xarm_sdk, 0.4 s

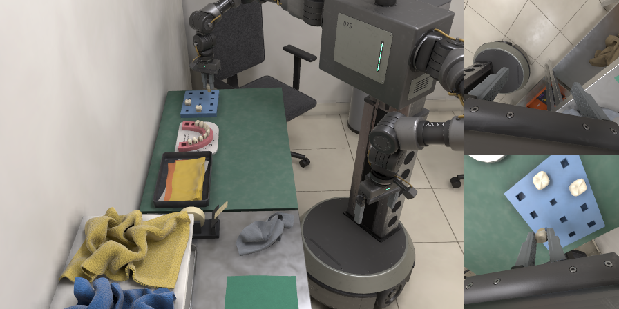R 323 -635 105, 0 0 -100, 53 -85 0, 20. L 379 328 149, 0 -1 -100, 99 -14 0, 108. Base. Camera 1190 850 1096, -42 -65 -63, -82 58 -5
right.set_servo_cartesian([323.3, -634.9, 104.8, -179.8, 0.1, 32.3])
right.set_gripper_position(153)
left.set_servo_cartesian([379.0, 328.1, 148.5, -179.8, 0.4, 81.8])
left.set_gripper_position(832)
base.move(0.0, 0.0, 0.0)

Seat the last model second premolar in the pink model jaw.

right.set_servo_cartesian([363.8, -605.4, 104.7, -180.0, -0.2, 15.1])
right.set_gripper_position(0)
left.set_servo_cartesian([379.1, 328.3, 148.4, -179.8, 0.4, 81.8])
